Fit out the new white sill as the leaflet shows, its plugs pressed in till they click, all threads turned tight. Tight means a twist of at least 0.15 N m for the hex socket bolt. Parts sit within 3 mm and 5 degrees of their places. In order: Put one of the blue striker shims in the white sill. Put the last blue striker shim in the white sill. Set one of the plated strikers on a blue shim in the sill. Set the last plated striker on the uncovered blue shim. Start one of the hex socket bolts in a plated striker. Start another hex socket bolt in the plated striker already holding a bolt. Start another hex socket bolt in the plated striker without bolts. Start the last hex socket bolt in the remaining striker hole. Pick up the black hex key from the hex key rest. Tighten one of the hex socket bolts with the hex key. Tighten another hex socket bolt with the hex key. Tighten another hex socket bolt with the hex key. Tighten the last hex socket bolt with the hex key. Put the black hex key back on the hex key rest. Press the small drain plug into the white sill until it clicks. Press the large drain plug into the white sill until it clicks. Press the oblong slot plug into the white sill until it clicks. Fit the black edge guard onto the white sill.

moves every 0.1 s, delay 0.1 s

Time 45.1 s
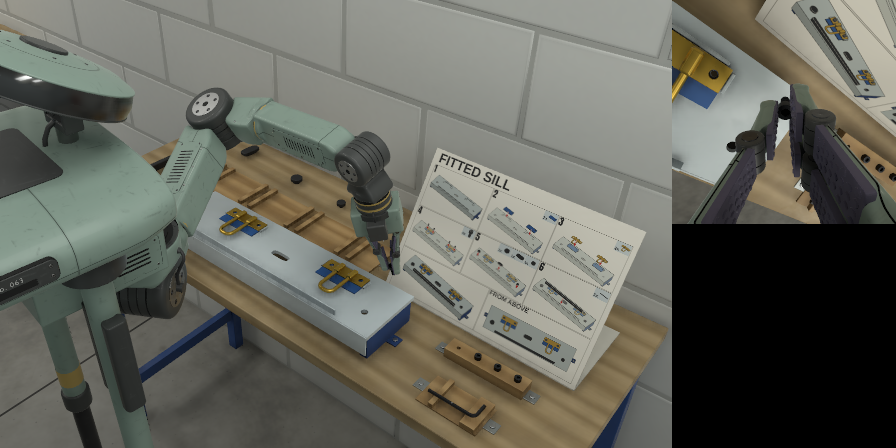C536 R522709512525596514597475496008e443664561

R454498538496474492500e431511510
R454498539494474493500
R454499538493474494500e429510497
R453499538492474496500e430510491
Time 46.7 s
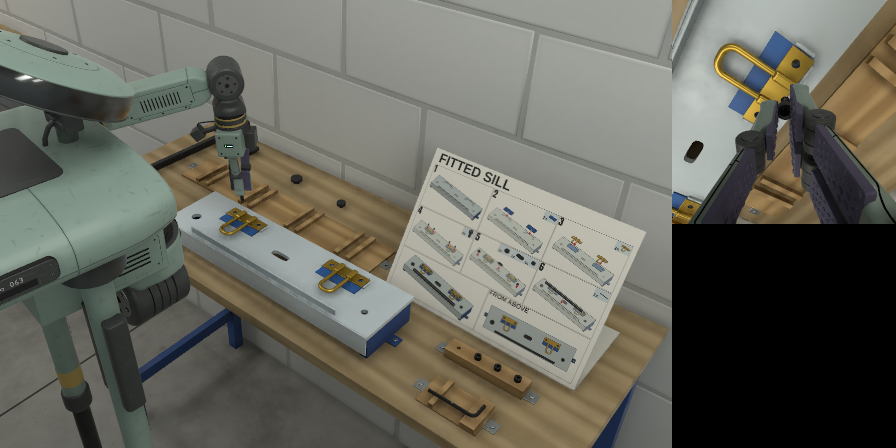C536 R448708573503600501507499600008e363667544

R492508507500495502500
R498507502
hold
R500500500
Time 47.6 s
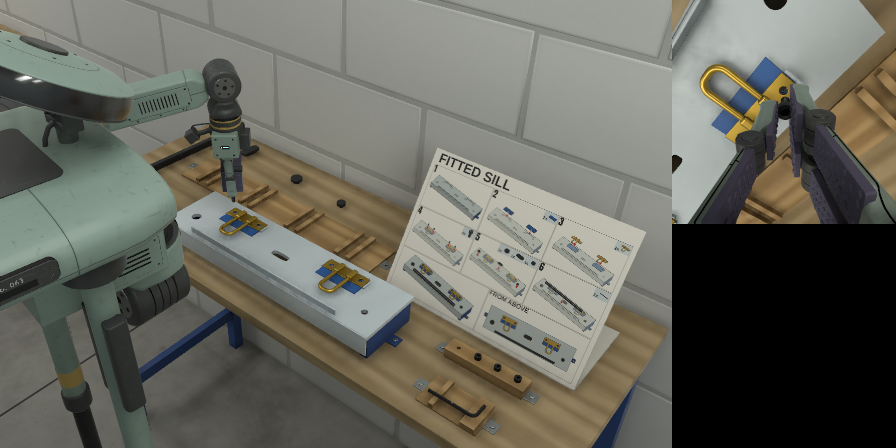C536 R445712576500600500500500600008e362668543

R501520499
R500516499
R500511500
hold
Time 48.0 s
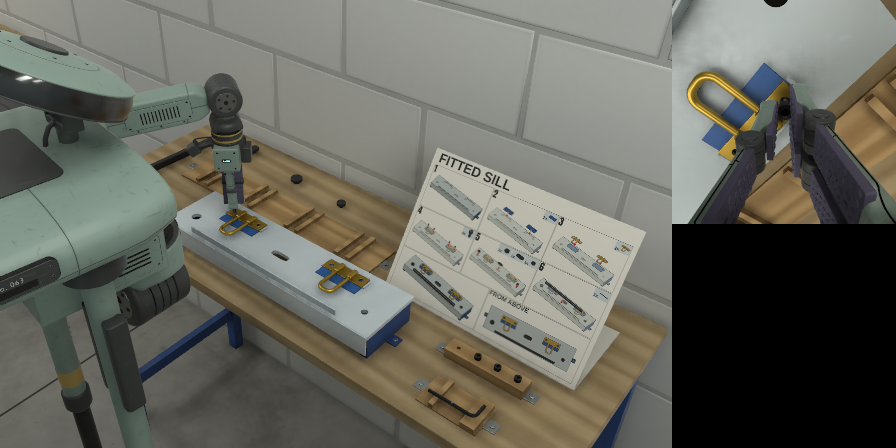C536 R445720575500600500500500600008e361671543

hold
R500500500
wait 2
R500502500
R500504500500503500500
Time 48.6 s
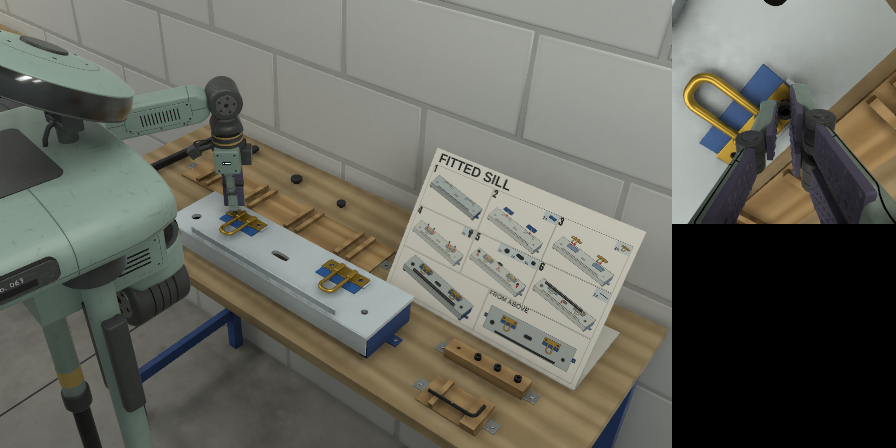C536 R445720575500600500500500600008e361671543

R500504500500515500500
R500502500500531500500e501514506
R500501500500546500500e501509504
R500501500500555500500e501504502
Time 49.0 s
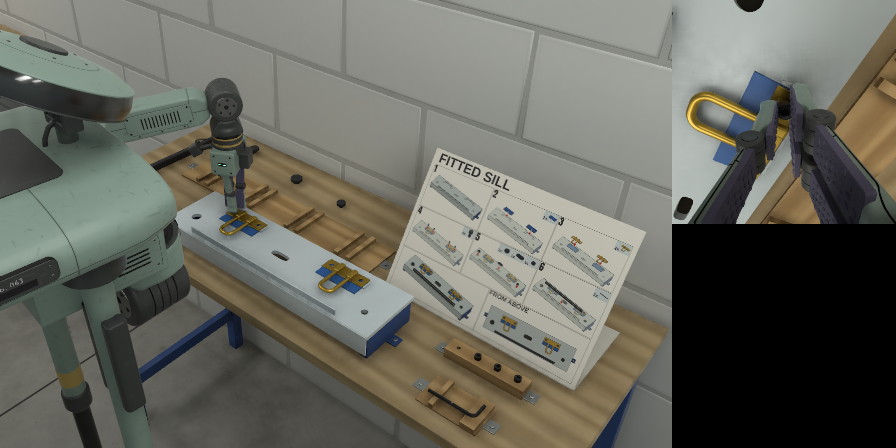C536 R445721575500600500521500598008e361674544

R500501501500560500500
R500501501500561500500e500502501
R501501501500559500500e500499500
R501501500500560500500e500497499
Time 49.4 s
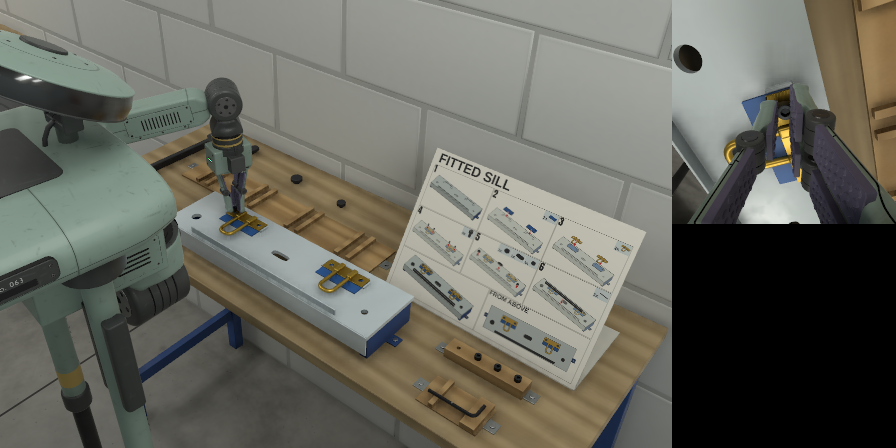C536 R445721575500600500591500542008e361676545

R501501500500560500500e501504502
R501501500500561500500e499498499
R501501500500559499500e501502501
R501501500500559499500e500498499
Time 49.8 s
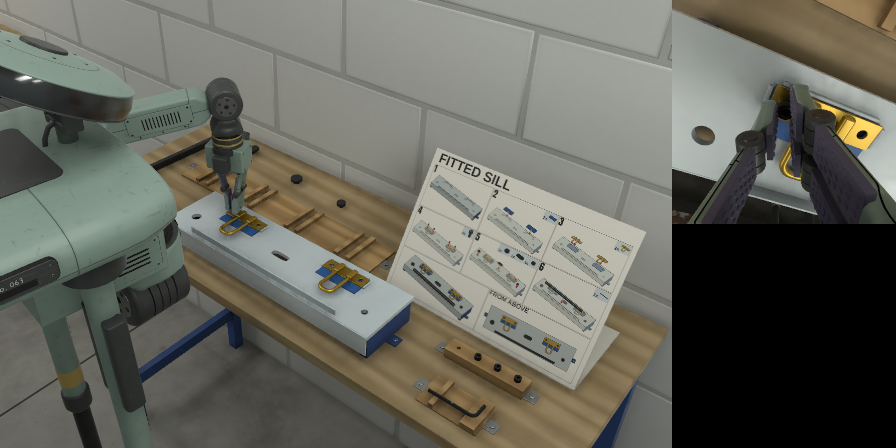C536 R445721576500600500595500468008e361676545

R501501500500561500500e500502501
R501501500500561500500e500499500
R501501500500560500500e500502501
R501501500500561499500e500504501
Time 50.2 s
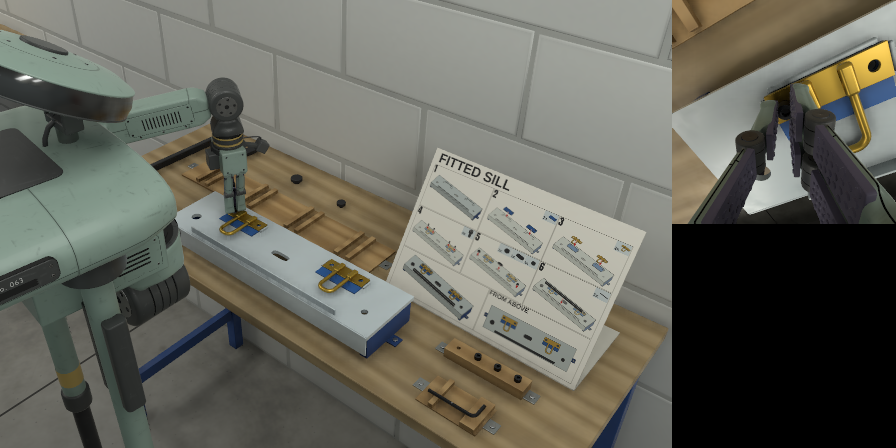C536 R445722576500600500528500404008e361676545

R501501500500560500500e500501500
R501501499500559500500e500500500
R501501499500559500500e500497499
R501501499500561500500
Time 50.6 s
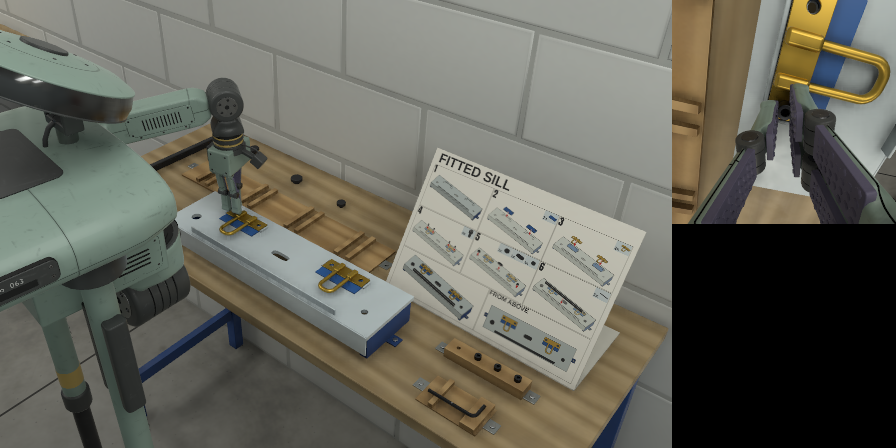C536 R445722576500600500446500416008e361676545

R501501499500560500500e500500500
R500501499499559500500e501501501
R500501499500560500500e500497499
R500501499500561500500e500501500
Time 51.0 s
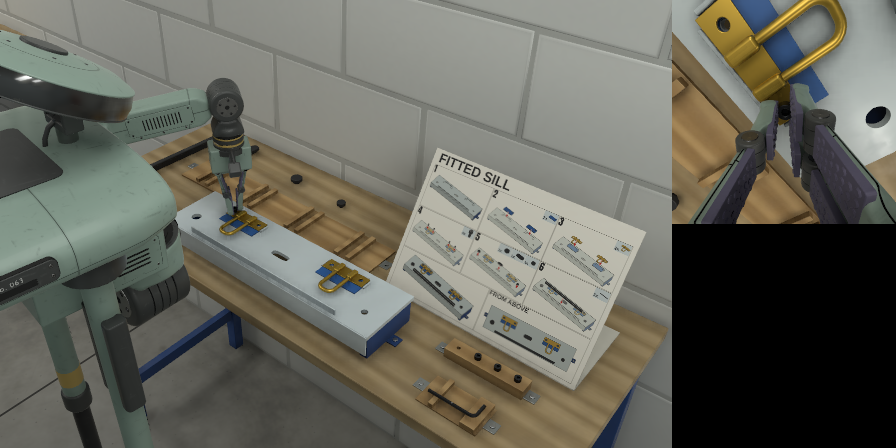C536 R445722576500600500401500485008e361676546

R500501500500561500500e500498499
R500501500500559500500e500501500
R500501500500553500500
R500501500500545500500
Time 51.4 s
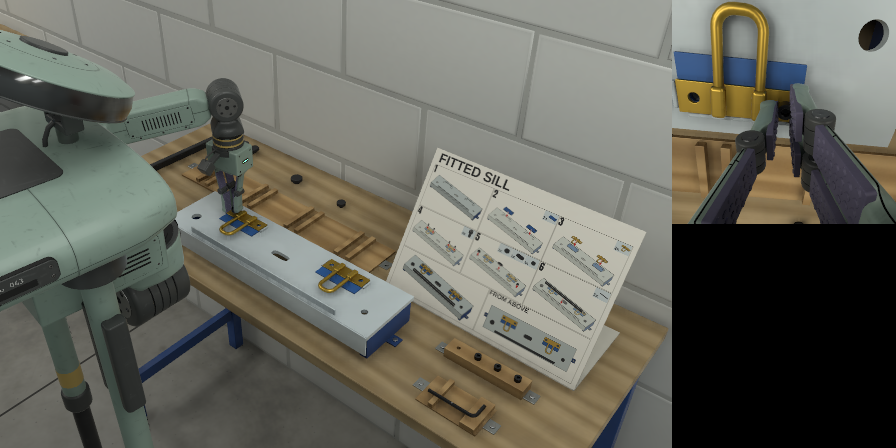C536 R445722575500600500424500565008e361676545

R500501500500531500500
R500501500500518500500
R500501500500508500500
hold
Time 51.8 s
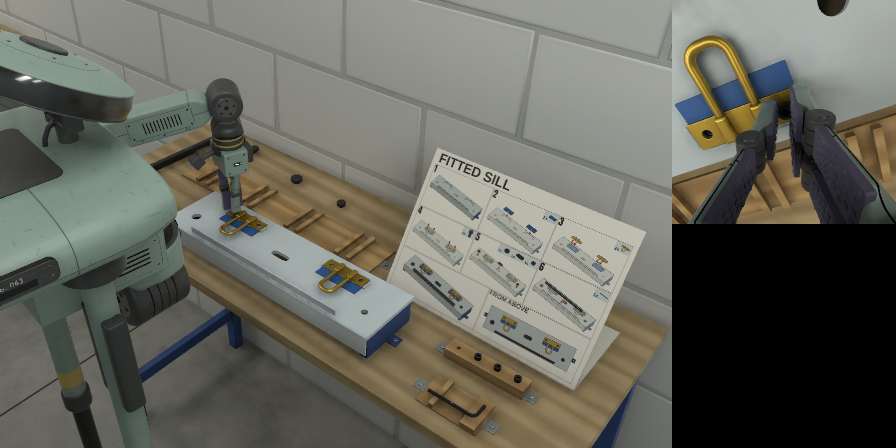C536 R445722575500600500455500589008e361680547

hold
R500501500500500500513
hold
R500500500
